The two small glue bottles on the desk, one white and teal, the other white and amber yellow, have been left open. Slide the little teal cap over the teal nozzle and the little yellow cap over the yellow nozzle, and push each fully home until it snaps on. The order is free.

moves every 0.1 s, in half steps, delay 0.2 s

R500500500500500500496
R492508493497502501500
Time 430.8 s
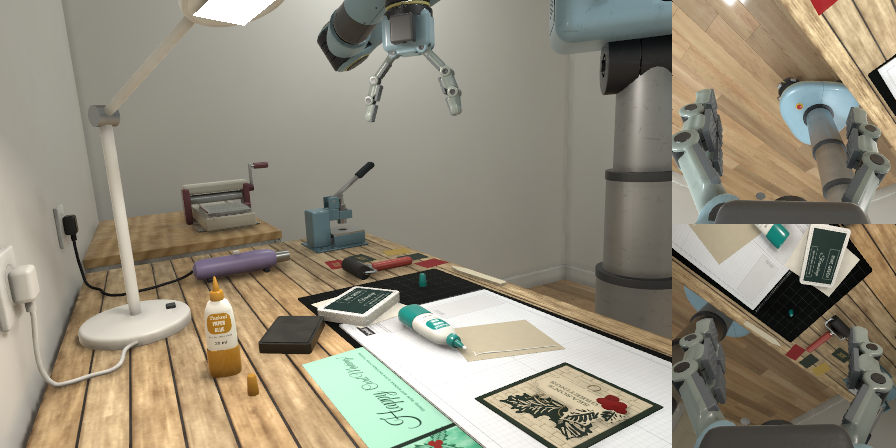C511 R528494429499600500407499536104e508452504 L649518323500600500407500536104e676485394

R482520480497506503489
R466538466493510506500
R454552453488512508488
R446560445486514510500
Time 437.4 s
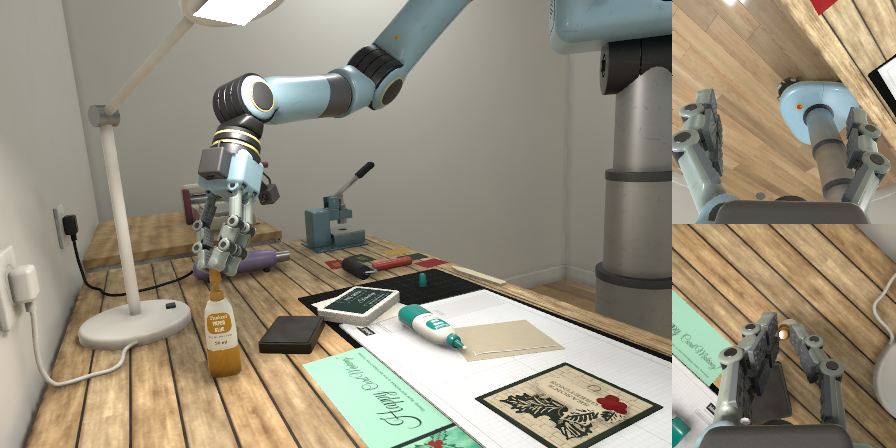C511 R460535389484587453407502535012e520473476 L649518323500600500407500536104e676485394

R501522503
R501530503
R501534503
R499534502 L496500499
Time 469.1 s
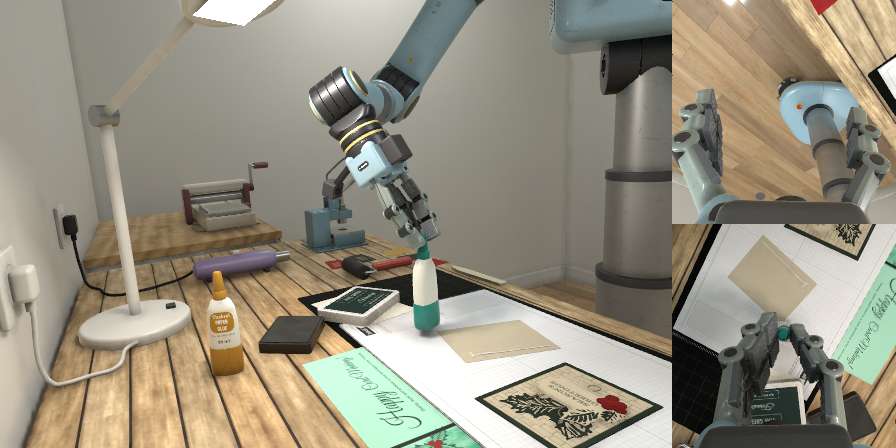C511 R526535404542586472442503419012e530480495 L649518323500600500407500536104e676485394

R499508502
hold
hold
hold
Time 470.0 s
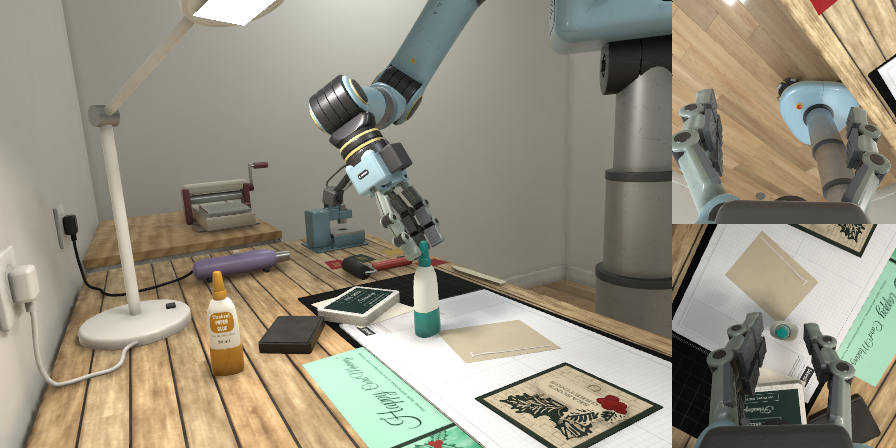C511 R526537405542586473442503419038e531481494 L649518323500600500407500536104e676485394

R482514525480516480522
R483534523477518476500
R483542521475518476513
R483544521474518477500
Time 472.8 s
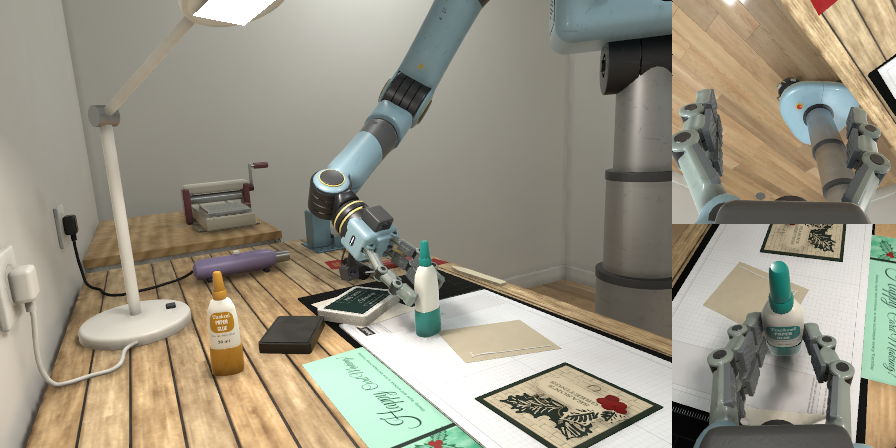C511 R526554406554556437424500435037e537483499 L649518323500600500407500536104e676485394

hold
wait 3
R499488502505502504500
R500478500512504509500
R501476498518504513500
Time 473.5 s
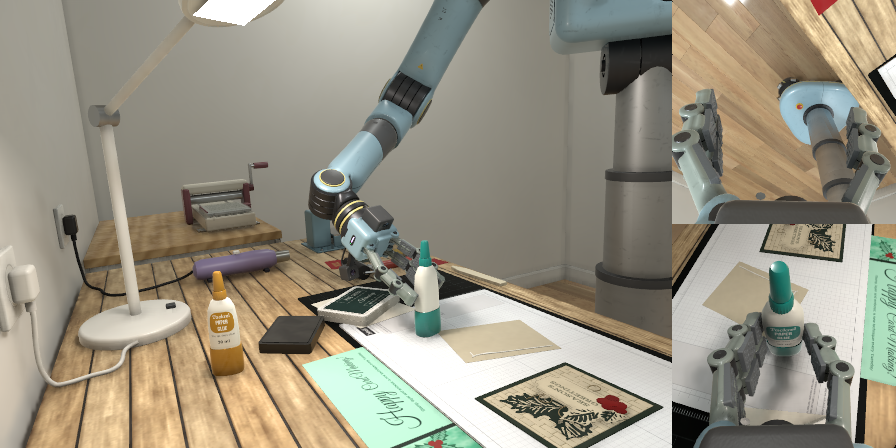C511 R526554406553556437424500435037e537483499 L649518323500600500407500536104e676485394

R503482497523504517500
R503488497526504521500
R505492498528506521500
R505494498528506521500
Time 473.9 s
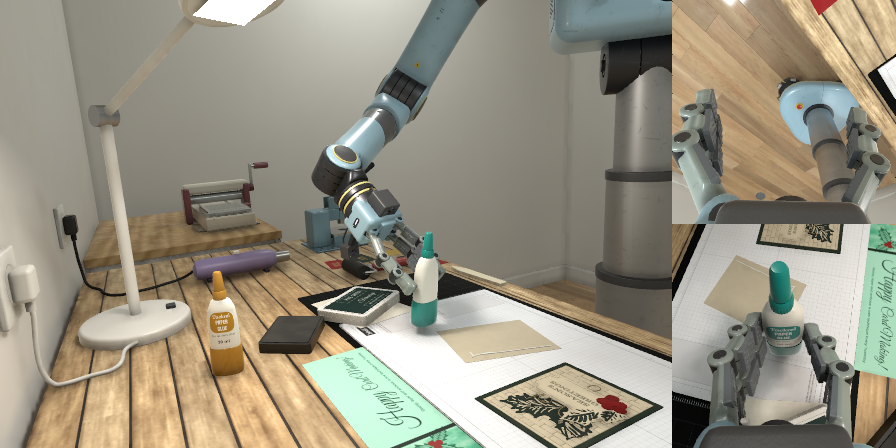C511 R526550406545569444422501438037e536481504 L649518323500600500407500536104e676485394

R503494497528506521500
R501498496528506521500
R502500494528504521500
R502502494531504520500
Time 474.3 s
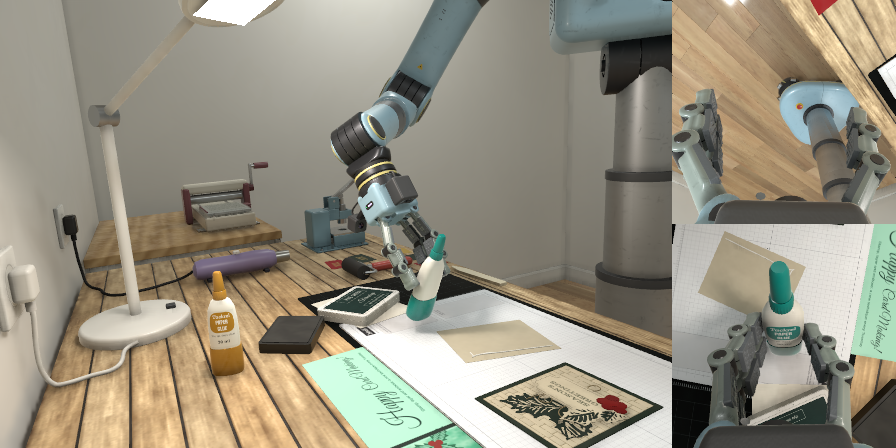C511 R527549406530586459419501441037e538483502 L649518323500600500407500536104e676485394

R502502494531506520500
R503506497531506520500
R503508497531506520500
R503510497531506520500
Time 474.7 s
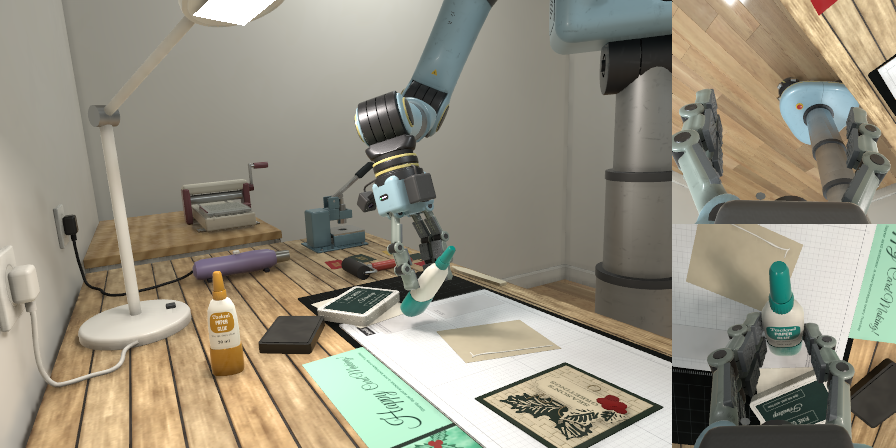C511 R527549405515597478416500445037e546489492 L649518323500600500407500536104e676485394

R503512497532504518500
R504514495532504518500
R504516495532504518500
R506518496532506517500
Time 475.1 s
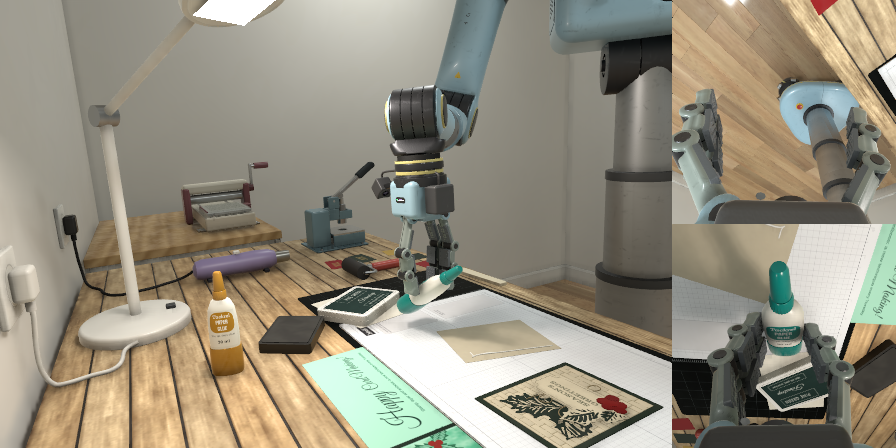C511 R527551404500600501414500449037e556494478 L649518323500600500407500536104e676485394

R505518498534506517500
R503520497534504517500
R504522495532504517500
R504522495530504516500
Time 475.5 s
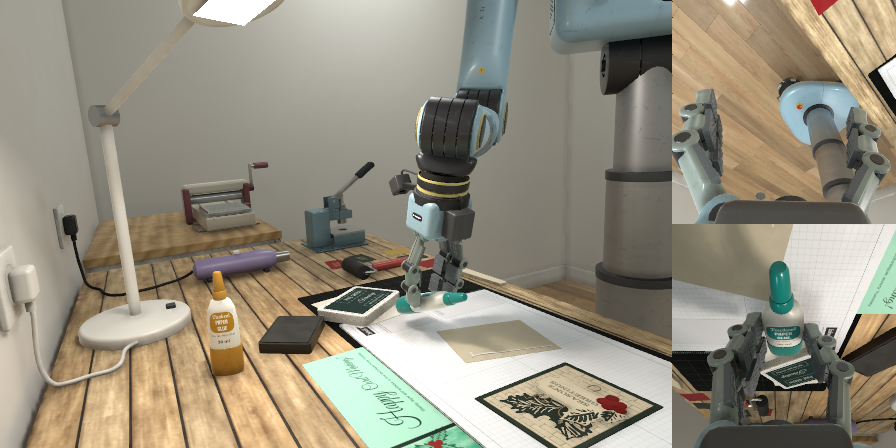C511 R528554403487596525411500453037e565495463 L649518323500600500407500536104e676485394

R506522496528504515500
R503522497524504511500
R503522499514502508500
R500520500507500505500
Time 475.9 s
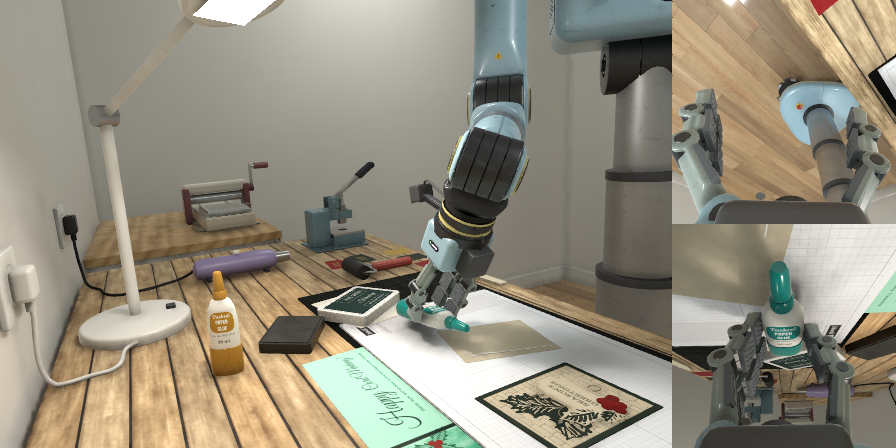C511 R528559402478585547410500457037e569491448 L649518323500600500407500536104e676485394

R502518501
R502510501
hold
hold
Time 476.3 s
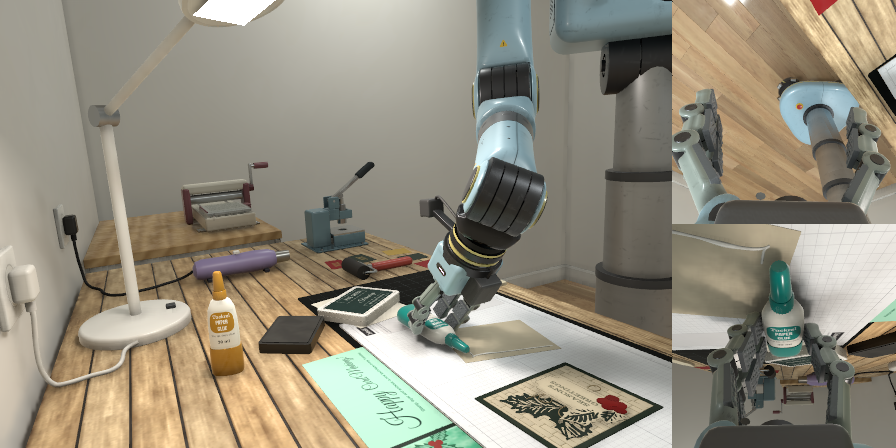C511 R528563402475580554409500458037e568488441 L649518323500600500407500536104e676485394

R502506501499500497538
hold
hold
hold
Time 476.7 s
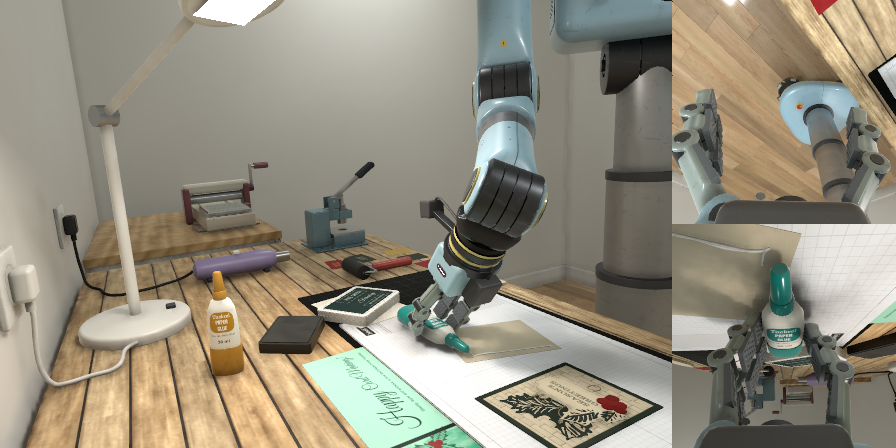C511 R528563402475581554410500457038e568488441 L649518323500600500407500536104e676485394

hold
hold
R504492495
R508474484
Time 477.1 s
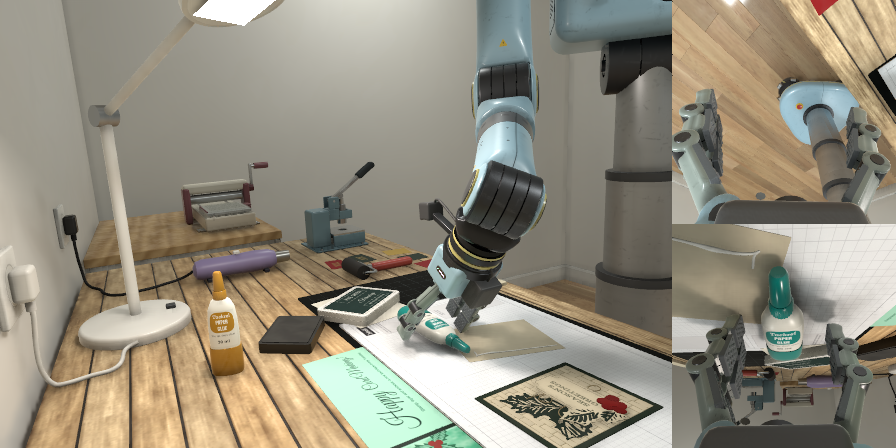C511 R529564402475581553409500457074e568488441 L649518323500600500407500536104e676485394

R513448473
R516426470
R511424476
R504436489
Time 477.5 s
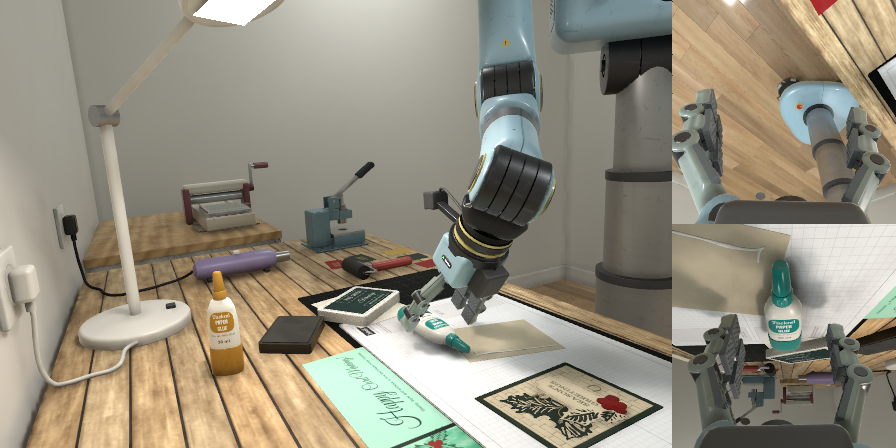C511 R530558398475581553409500458075e570488440 L649518323500600500407500536104e676485394

R501460496
hold
R499496502
hold
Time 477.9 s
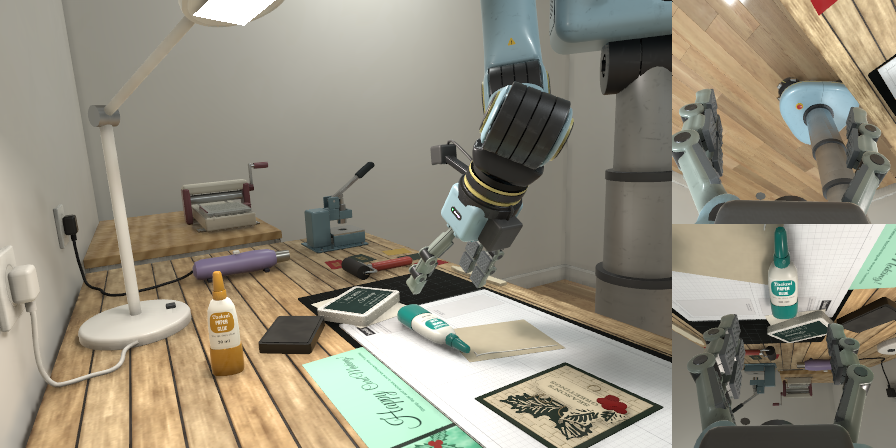C511 R532545395475581553409500458075e572488440 L649518323500600500407500536104e676485394

hold
hold
hold
hold
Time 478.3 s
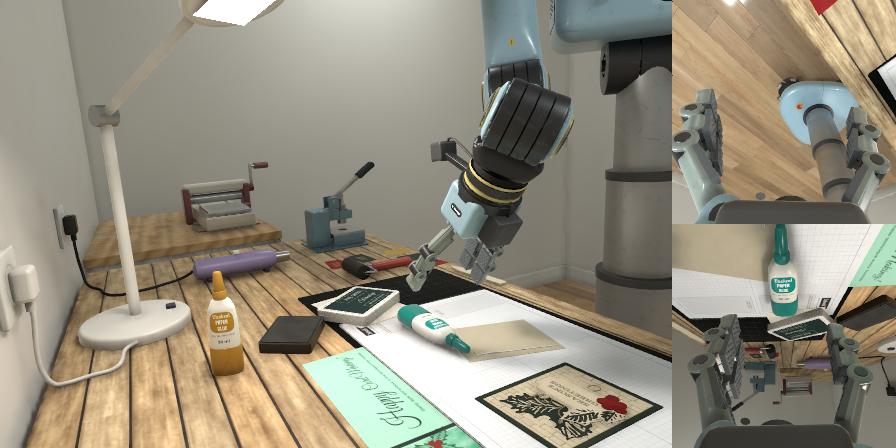C511 R532545395475581553409500458075e572488439 L649518323500600500407500536104e676485394

hold
hold
hold
hold
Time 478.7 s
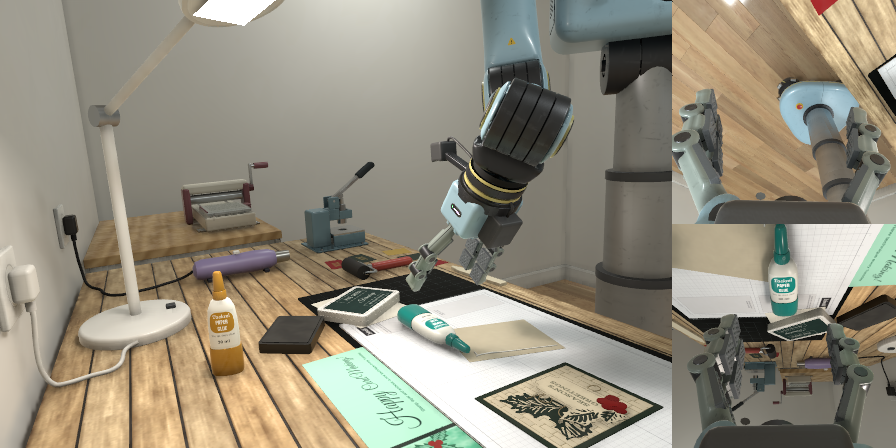C511 R532545395475581553409500458075e572488439 L649518323500600500407500536104e676485394

hold
hold
hold
hold
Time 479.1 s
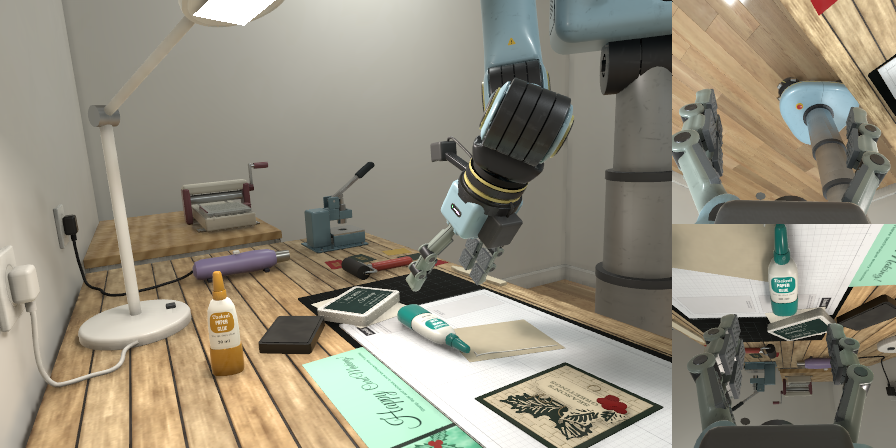C511 R532545395475581553409500458075e572488439 L649518323500600500407500536104e676485394

done
